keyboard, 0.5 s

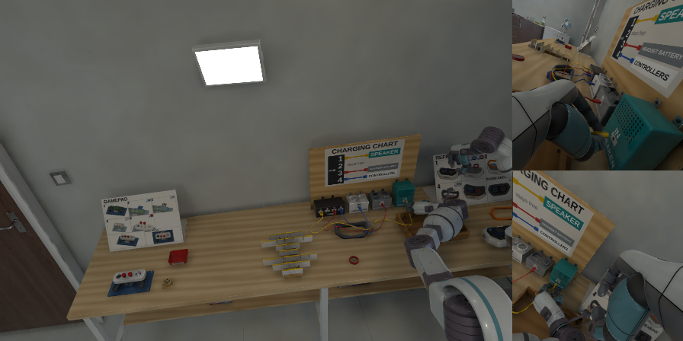R 812 1014 1303, 0 100 0, -9 0 100, 9, tips 24 37 133, 26 79 136, 9 54 92. L 693 1330 1437, -23 54 81, 97 10 20, 0, tips 21 -47 152, 24 -71 153, 8 -55 79. Base. Camera 2186, -7 57 82, 99 12 0

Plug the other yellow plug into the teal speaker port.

L> d1 f5 w8
